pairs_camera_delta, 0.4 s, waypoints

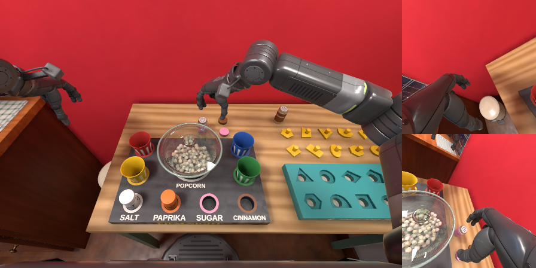R 36 -77 558, 0 62 78, -76 -51 40, 66, tips 15 6 124, 24 87 126, 6 87 125, -10 40 66, -21 39 59. L -399 -76 523, 0 62 78, 17 77 -61, 86, tips 15 3 125, 24 -98 125, 6 -97 125, -10 -40 66, -21 -39 59. Base. Head 0 52. Camera 1472, 0 -62 -79

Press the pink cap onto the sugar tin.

R: position x=+61 y=-22 z=+67 rotation rx=+0.5 ry=+1.1 rz=+1.4 thumb thumb_x=+0 thumb_y=+0 thumb_z=+0 index index_x=+0 index_y=+0 index_z=+0 middle middle_x=+0 middle_y=+0 middle_z=+0 ring ring_x=+0 ring_y=+0 ring_z=+0 little little_x=+0 little_y=+0 little_z=-1 | L: position x=+0 y=+0 z=+0 grip=-1 thumb thumb_x=+0 thumb_y=+0 thumb_z=+0 index index_x=+0 index_y=+0 index_z=+0 middle middle_x=+0 middle_y=+0 middle_z=+0 ring ring_x=+0 ring_y=+0 ring_z=+0 little little_x=+0 little_y=+0 little_z=+0 | head pan=+0.0 tilt=-0.1
